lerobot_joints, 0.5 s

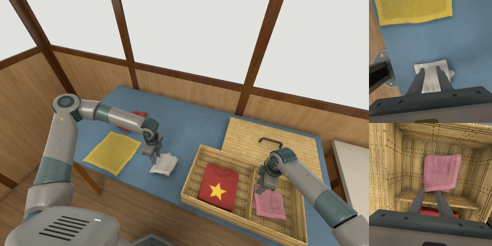R joints 116 61 -116 105 -79 83 -49, 566 -404 862, 0 0 -100, -100 0 0, 39. L joints 111 34 -112 117 101 -74 -11, 523 143 842, 0 0 -100, 100 1 0, 39. Torso joints 552. Base. Camera 117 -190 1658, 64 26 -72, 38 -92 1
{"right_j1.pos": 115.6, "right_j2.pos": 60.8, "right_j3.pos": -116.3, "right_j4.pos": 105.2, "right_j5.pos": -79.0, "right_j6.pos": 83.2, "right_j7.pos": -49.1, "right_grip.pos": 30, "left_j1.pos": 111.1, "left_j2.pos": 34.2, "left_j3.pos": -111.6, "left_j4.pos": 117.4, "left_j5.pos": 101.1, "left_j6.pos": -74.1, "left_j7.pos": -11.2, "left_grip.pos": 30, "t1.pos": 551.8, "forward.pos": 0.0, "left.pos": 0.0, "turn_left.pos": 0.0}

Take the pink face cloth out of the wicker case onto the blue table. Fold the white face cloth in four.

{"right_j1.pos": 115.4, "right_j2.pos": 60.7, "right_j3.pos": -116.3, "right_j4.pos": 105.4, "right_j5.pos": -79.2, "right_j6.pos": 83.0, "right_j7.pos": -48.8, "right_grip.pos": 30, "left_j1.pos": 110.9, "left_j2.pos": 34.4, "left_j3.pos": -111.9, "left_j4.pos": 117.5, "left_j5.pos": 100.9, "left_j6.pos": -73.9, "left_j7.pos": -11.3, "left_grip.pos": 30, "t1.pos": 551.8, "forward.pos": 0.0, "left.pos": -0.1, "turn_left.pos": 0.0}
